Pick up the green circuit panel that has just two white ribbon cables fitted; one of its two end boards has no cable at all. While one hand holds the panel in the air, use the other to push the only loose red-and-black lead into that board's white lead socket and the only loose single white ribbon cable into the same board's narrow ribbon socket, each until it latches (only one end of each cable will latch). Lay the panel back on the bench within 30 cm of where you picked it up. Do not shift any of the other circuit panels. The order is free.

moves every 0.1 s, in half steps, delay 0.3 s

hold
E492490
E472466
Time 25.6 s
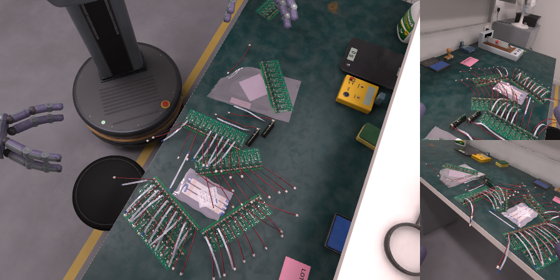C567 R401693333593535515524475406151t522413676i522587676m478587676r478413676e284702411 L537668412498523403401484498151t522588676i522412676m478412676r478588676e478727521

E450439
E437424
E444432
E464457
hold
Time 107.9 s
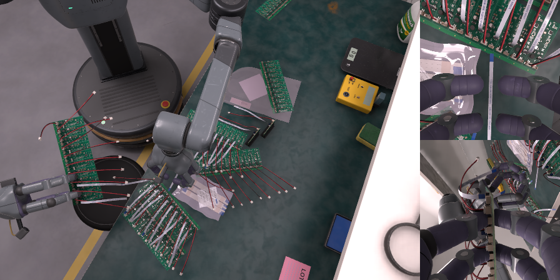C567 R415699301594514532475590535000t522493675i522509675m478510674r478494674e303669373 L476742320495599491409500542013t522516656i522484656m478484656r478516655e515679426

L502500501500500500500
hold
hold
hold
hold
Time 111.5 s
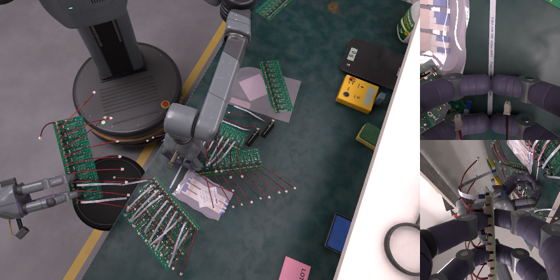C567 R415699301594514532475590535000t522493675i522509675m478510674r478494674e303669373 L483750337498600496409500542000t522509656i522493656m478491655r478510655e524680438

L500494500496502502500
L500488500493500503500
L499486502493498503500
L502486501496500502500
L500486500495500504500
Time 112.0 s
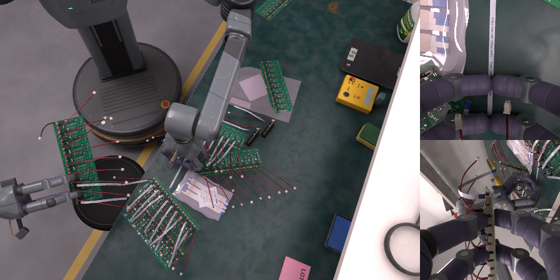C567 R415699301594514532475590535000t522493675i522509675m478510674r478494674e303669373 L483749337497600494410500543000t522509655i522493655m478490655r478510655e525680439

L498488499488500507500
L499490497483500508500
L499488497480500508500
L498488496479500510500
L495490489479500510500
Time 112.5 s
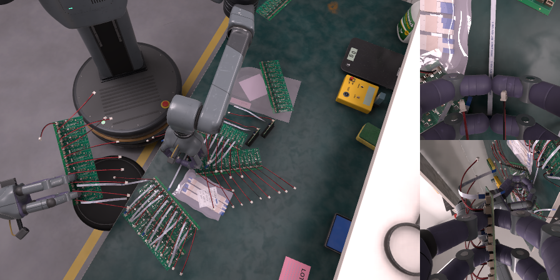C567 R415699301594514532475590535000t522493675i522509675m478510674r478494674e303669373 L483746337493599486409500542000t522509655i522493655m478490655r478510655e529681445

L492492483480500511500
L488492475484500509500
L485492468487500505500
L482492466487500505500
L484490467488500507500t500498499i500504498m500505498r500495498
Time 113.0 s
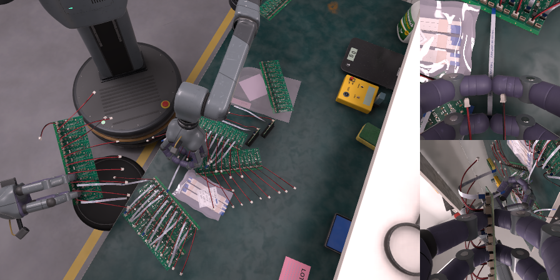C567 R415699301594514532475590535000t522493675i522509675m478510674r478494674e303669373 L481743333486594469409500542000t522509655i522493655m478490655r478510655e532682452

Rt501539472i499446454m499447457r499549459 L488480472489500505500t500497498
L492470480489500505500m500505497
L494454491492500504500i500504498m500504498r500496498
L498442499496500502500t500497499
L500438500497500501500
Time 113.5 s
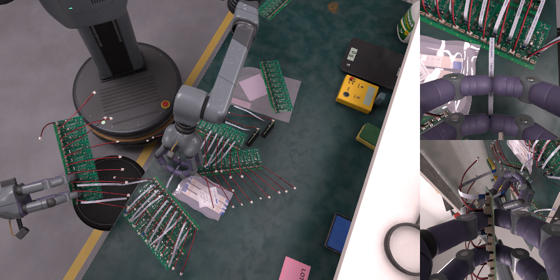C567 R415699301594514532475590535000t522494674i522509675m478510674r478494674e303669373 L477738324480588457409500542000t522509655i522493655m478492655r478508655e531684449

L500438500496500502500m500504498
L500438500496500502500
L500440500497500501500r500496498e502478501
L500462500497500501500t500499500i500502499m500502500r500499500e502482501
hold
